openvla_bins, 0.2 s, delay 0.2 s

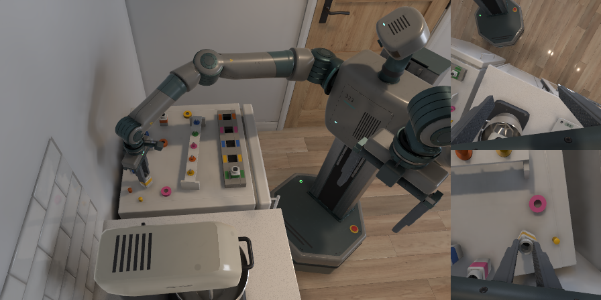R -306 95 1208, -3 61 79, -25 76 -60, 27. L 303 109 673, -3 61 79, 64 62 -45, 128. Base. Camera 1940, 3 -61 -79

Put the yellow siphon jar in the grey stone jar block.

155 109 118 129 120 118 35 128 128 128 128 128 128 255 128 128 128
